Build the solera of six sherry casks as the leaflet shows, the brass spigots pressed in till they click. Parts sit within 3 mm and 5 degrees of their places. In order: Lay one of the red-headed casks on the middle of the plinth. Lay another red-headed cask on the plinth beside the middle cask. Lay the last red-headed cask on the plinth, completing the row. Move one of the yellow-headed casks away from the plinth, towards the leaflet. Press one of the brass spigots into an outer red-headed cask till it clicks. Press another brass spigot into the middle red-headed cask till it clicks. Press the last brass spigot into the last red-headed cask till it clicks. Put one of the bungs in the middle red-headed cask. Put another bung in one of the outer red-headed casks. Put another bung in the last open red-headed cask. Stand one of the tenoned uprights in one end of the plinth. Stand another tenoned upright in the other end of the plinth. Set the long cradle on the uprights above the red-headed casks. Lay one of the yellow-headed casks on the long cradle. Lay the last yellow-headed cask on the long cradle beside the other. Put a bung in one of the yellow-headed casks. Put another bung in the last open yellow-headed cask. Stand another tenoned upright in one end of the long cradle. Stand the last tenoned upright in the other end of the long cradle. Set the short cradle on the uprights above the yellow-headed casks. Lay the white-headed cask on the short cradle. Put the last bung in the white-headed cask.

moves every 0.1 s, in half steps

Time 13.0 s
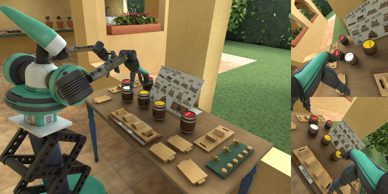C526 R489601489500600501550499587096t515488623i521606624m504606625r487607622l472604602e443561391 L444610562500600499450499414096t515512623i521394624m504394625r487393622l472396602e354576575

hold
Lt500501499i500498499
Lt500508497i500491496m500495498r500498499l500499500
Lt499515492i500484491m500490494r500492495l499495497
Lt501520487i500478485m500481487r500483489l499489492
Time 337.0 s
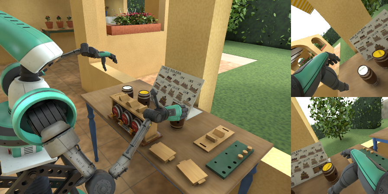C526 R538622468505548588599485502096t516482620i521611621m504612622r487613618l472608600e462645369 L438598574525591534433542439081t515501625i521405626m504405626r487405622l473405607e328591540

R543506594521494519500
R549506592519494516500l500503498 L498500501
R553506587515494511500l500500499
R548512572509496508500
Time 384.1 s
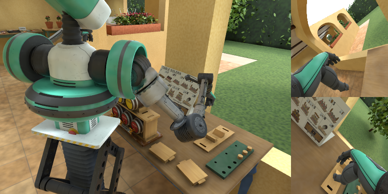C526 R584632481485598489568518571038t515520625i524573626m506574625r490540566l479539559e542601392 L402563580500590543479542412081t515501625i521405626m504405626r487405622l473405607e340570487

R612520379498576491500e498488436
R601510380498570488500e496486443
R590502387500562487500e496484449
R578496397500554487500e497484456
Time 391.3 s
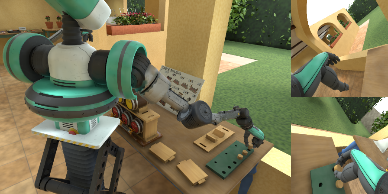C526 R643663450501600501599499489016t515530624i524561625m507563625r490541557l478542551e549594406 L402563580500590543479542412081t515501625i521405626m504405626r487405622l473405607e340570488

R500464500r499501499
R500472500
R500484500
R500492500
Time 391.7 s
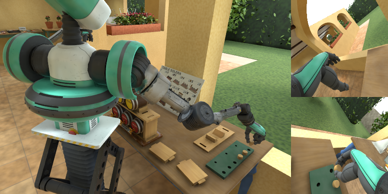C526 R643658450501600501599499489016t515530624i524561625m507563625r490542556l478542551e550594402 L402563580500590543479542412081t515501625i521405626m504405626r487405622l473405607e340570488

hold
hold
R500498500
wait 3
R492492509500496500500
R483480523502490499500
R466466540503482500500e498500470
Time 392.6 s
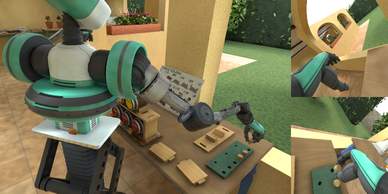C526 R641656452501600502600499492016t515530624i524561625m507563625r490542556l478542551e550594401 L402563580500590543479542412081t515501625i521405626m504405626r487405622l473405607e340570488

R449454551501474502500t502511497i499495499m499495498r500501499
R434448558500466500500
R424448559500462500500
R419448559500462500500
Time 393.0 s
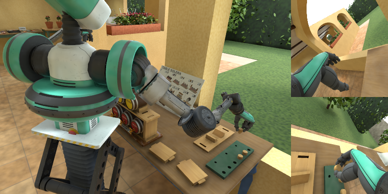C526 R629646463501600502599498514016t516531624i524561626m506562625r490543556l478542551e549594393 L402563580500590543479542412081t515501625i521405626m504405626r487405622l473405607e340570488

R417450557498462501500
R414452557500460503500
R413454555500460503500
R410456555501460502500e505490488
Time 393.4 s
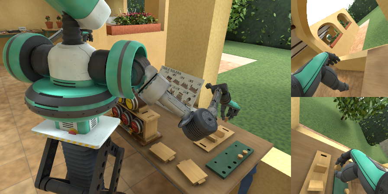C526 R611636475501600502592498540016t516531624i524561626m506562625r490543556l478542551e548594388 L402563580500590543479542412081t515501625i521405626m504405626r487405622l473405607e340570488

R409458554500462500500
R408458552498462501500
R408458549498462501500
R407460548500460503500
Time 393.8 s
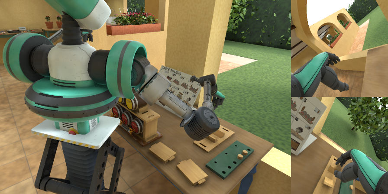C526 R592627486501600502577498563016t516531624i524561626m506562625r490543556l478542551e550592388 L402563580500590543479542412081t515501625i521405626m504405626r487405622l473405607e340570488

R405462546501462502500
R404462545501462502500
R402462542500462500500
R400462540500462500500
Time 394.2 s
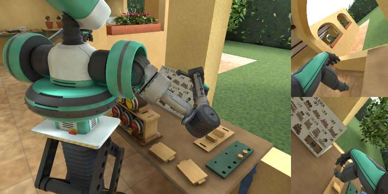C526 R572620495501600502558498582016t516531624i524561626m506562625r490543556l478542551e551591391 L402563580500590543479542412081t515501625i521405626m504405626r487405622l473405607e340570488

R399464539498462501500
R399466536500462503500
R399466533501462502500
R398466531501462502500
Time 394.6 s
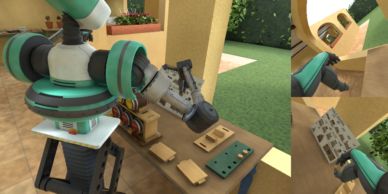C526 R551613502501600502533498594016t516531624i524561626m506562625r490543556l478542551e552591398 L402563580500590543479542412081t515501625i521405626m504405626r487405622l473405607e340570488

R397466530500462500500
R397468527498460501500
R397470524498460501500t500511497i499494498
R396470523501462502500
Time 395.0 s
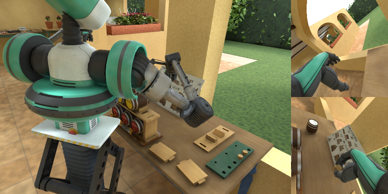C526 R530606508501600501506499600016t516531624i524561626m506562625r490543556l478542551e550592409 L402563580500590543479542412081t515501625i521405626m504405626r487405622l473405607e340570488

R396470520501462502500
R396472517500462500500
R397474514500462500500
R398474513500462500500
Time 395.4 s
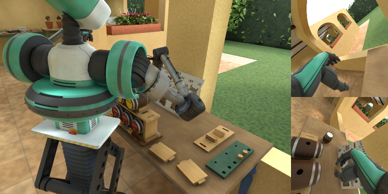C526 R508600512502600501479499598016t515531624i524561626m506563625r490543556l478542551e546594422 L402563580500590543479542412081t515501625i521405626m504405626r487405622l473405607e340570488

R400476512498460501500
R401480508498460501500
R403484506500462503500
R409490504501466502500
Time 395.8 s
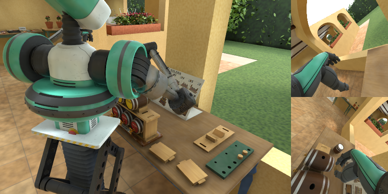C526 R488596514501600501452500588016t515531624i524561626m506563625r490543556l478542551e540594435 L402563580500590543479542412081t515501625i521405626m504405626r487405622l473405607e340570488

R420500502501468502500
R443514501500476500500
R464524501500486500500
R484526500500494500500
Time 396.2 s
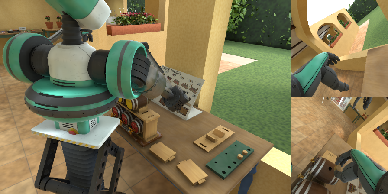C526 R475598515502600501437500578016t515531624i524561626m506563625r490543556l478542551e534595440 L402563580500590543479542412081t515501625i521405626m504405626r487405622l473405607e340570488

R496522498
R500514500501500502500
hold
R500502500
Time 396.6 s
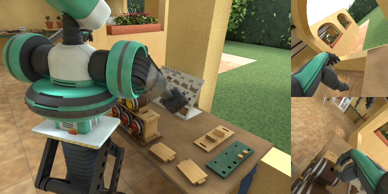C526 R474602515501600501437500577016t515531624i524561626m506563625r490543556l478542551e534596439 L402563580500590543479542412081t515501625i521405626m504405626r487405622l473405607e340570488

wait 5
R502500499
hold
hold
R499498498
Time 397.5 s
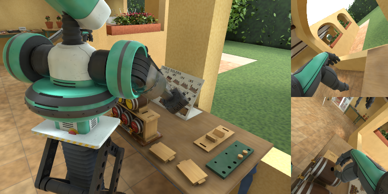C526 R474602515501600502437499577016t515531624i524561626m506563625r490543556l478542551e534596438 L402563580500590543479542412081t515501625i521405626m504405626r487405622l473405607e340570488

hold
hold
R499502498
R499504496
R498508494500500503500
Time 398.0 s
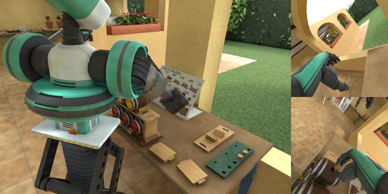C526 R474602514501600502437499577016t515531624i524561626m506563625r490543556l478542551e534596438 L402563580500590543479542412081t515501625i521405626m504405626r487405622l473405607e340570488

R495510494
R496510495
R497512497
R499510498
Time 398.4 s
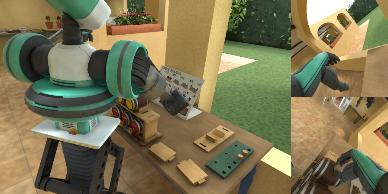C526 R473604513500600502437499577016t515531624i524561626m506563625r490543556l478542551e534597436 L402563580500590543479542412081t515501625i521405626m504405626r487405622l473405607e340570488

R499508498
R502504499
R502502499
hold
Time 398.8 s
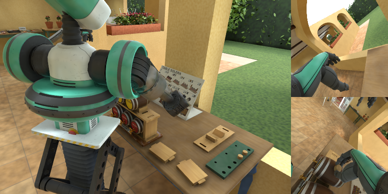C526 R473606513500600502437499577016t515531624i524561625m506563625r490543556l478542551e534598436 L402563580500590543479542412081t515501625i521405626m504405626r487405622l473405607e340570488

R500502500
hold
Rt501510497i498493498m501496499
hold
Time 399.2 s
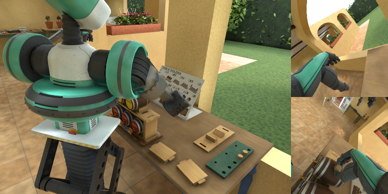C526 R473606513500600501437499577016t515531624i524561625m506563625r490543556l478542551e534598436 L402563580500590543479542412081t515501625i521405626m504405626r487405622l473405607e340570488

hold
hold
R502504499
R500508497
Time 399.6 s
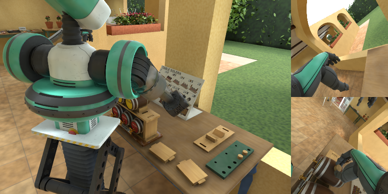C526 R473606513500600502437499577016t515531624i523561626m507563625r490543556l478542551e534598436 L402563580500590543479542412081t515501625i521405626m504405626r487405622l473405607e340570488

R499512498
R500510500
R502508499t501508498i499495498m500496498
Rt500503500i500498500m500499500
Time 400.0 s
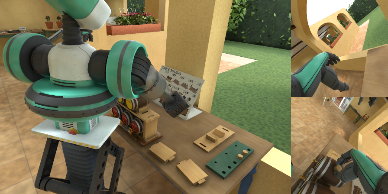C526 R473608513500600502437499577016t515530624i523561625m507563625r490543556l478542551e534599435 L402563580500590543479542412081t515501625i521405626m504405626r487405622l473405607e340570488

Rt500499500i500501500m500501500
Rt500499500i500502500m500502500
Rt500498500i500502500m500502500
R500500500t500498500i500503500m500502500
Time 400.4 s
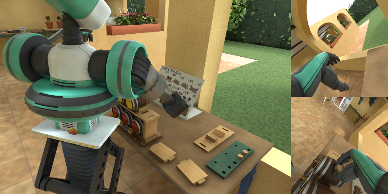C526 R473609513500600501437499577021t515529624i524564626m507565625r490543556l478542551e534599434 L402563580500590543479542412081t515501625i521405626m504405626r487405622l473405607e340570488

R500498500t500495500i500507500m500505500r500499501l500499501
Rt500494500i500508500m500507500r500499502
Rm500505500r500498506l500499504
Rr500499504l501499504
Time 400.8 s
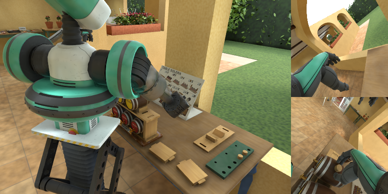C526 R473608513500600501437499577034t514523624i524571626m507572625r490541559l478540553e534599435 L402563580500590543479542412081t515501625i521405626m504405626r487405622l473405607e340570488

Rl501499506
Rr500498503
Rr500498503l501499504
Rr500499503l500500502
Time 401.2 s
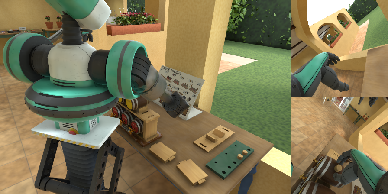C526 R473608513500600502437499577034t514522624i524572626m507572625r490539564l479539559e534599435 L402563580500590543479542412081t515501625i521405626m504405626r487405622l473405607e340570488

R500498500
Rr500501502l500500501
R500498500
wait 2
R500496500
R500492500
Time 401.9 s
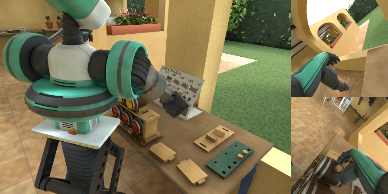C526 R473608513500600501437499577034t514522624i524572626m507572625r490540566l478539560e534599435 L402563580500590543479542412081t515501625i521405626m504405626r487405622l473405607e340570488

R500486500
R499478498
R500472500
R500468500
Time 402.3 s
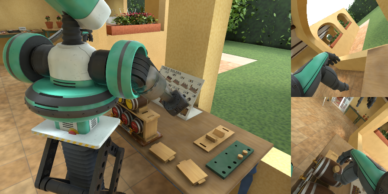C526 R473604513500600502437499577034t514522624i524572626m507572625r490540566l478539560e534597437 L402563580500590543479542412081t515501625i521405626m504405626r487405622l473405607e340570488

R500472500
R499480498
R500488500
hold
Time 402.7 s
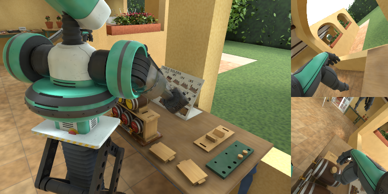C526 R473599513500600502437499577034t514522624i524572626m507572625r490540566l478539560e534596439 L402563580500590543479542412081t515501625i521405626m504405626r487405622l473405607e340570488

hold
hold
R513496500500504500500t501498500i500501500m500502500
R528496499501512502500
R550498497500522503500
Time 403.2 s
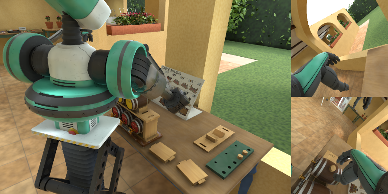C526 R476599513499600502440498580037t515521624i524572626m507573626r490540566l478539560e536596437 L402563580500590543479542412081t515501625i521405626m504405626r487405622l473405607e340570488

R571502494498530501500t500499500
R587506492500536500500
R593512489500538500500
R595516485500540500500
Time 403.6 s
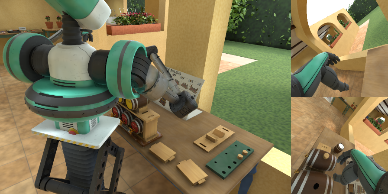C526 R492600512498600502461498592038t515520624i524573626m507574626r490540566l478539560e542595427 L402563580500590543479542412081t515501625i521405626m504405626r487405622l473405607e340570488

R596518484499540498500
R598522480499540498500
R600524478499538498500
R600526476500538500500
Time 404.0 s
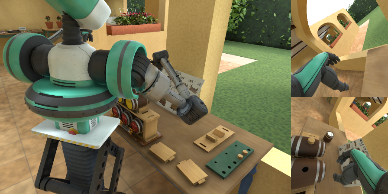C526 R513605508499600502488498599038t515520624i524573626m507574626r490540566l478539560e549594413 L402563580500590543479542412081t515501625i521405626m504405626r487405622l473405607e340570488

R600526476500540500500
R600528473499540498500
R600528470499538498500e509488440
R601528467499538498500e505490441
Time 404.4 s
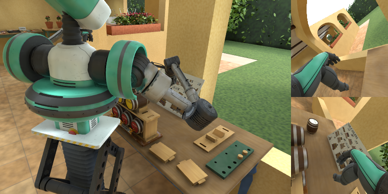C526 R534610502499600502516498599038t515520624i524573626m507574626r490540566l478539560e552591399 L402563580500590543479542412081t515501625i521405626m504405626r487405622l473405607e340570488

R600530463499540498500
R600530460499540498500
R598532458499540498500
R600534457499538498500
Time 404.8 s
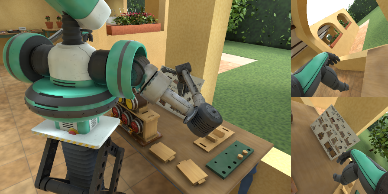C526 R555617494499600502544499590038t515520624i524573626m507574626r490540566l478539560e552589388 L402563580500590543479542412081t515501625i521405626m504405626r487405622l473405607e340570488

R599534456497538500500
R596534452497540500500
R594536449499540498500
R594538447499540498500
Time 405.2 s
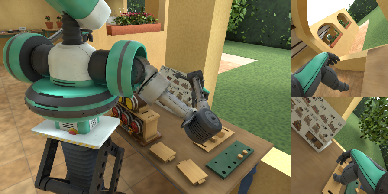C526 R575624484499600501567500574038t515520624i524573626m507574626r490540566l478539560e548591381 L402563580500590543479542412081t515501625i521405626m504405626r487405622l473405607e340570488

R592538445499540498500
R590538445500540500500
R588540443499538498500
R587542442499538498500
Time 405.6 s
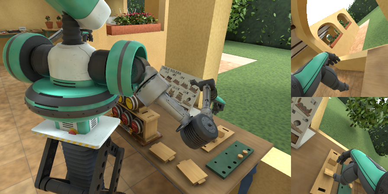C526 R594632472499600502585500553038t515520624i524573626m507574626r490540566l478539560e545594378 L402563580500590543479542412081t515501625i521405626m504405626r487405622l473405607e340570488

R584542439499540498500
R582544436498540501500
R580544437497540500500e500504506
R578546437499540498500
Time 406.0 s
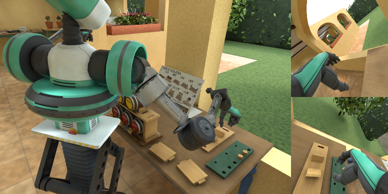C526 R612641459498600501596501527038t515520624i524573626m507574626r490540566l478539560e544595379 L402563580500590544479542412081t515501625i521405626m504405626r487405622l473405607e340570488

R575548437499540498500
R571554435499538498500
R566558439499536498500
R552560450499530498500
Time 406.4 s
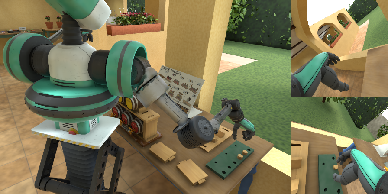C526 R627652446499600501600501500038t515520624i524573626m507574626r490540566l478539560e544597382 L402563580500590544479542412081t515501625i521405626m504405626r487405622l473405607e340570488

R537558466499522498500
R519548482500512500500
R506536492
R500520500
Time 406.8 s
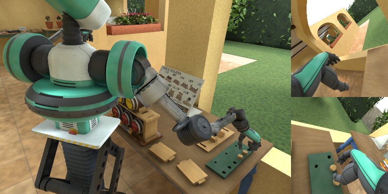C526 R632662440498600501599502489038t515520624i524573626m507574626r490540566l478539560e544599387 L402563580500590543479542412081t515501625i521405626m504405626r487405622l473405607e340570488

R498510501
hold
hold
hold
hold
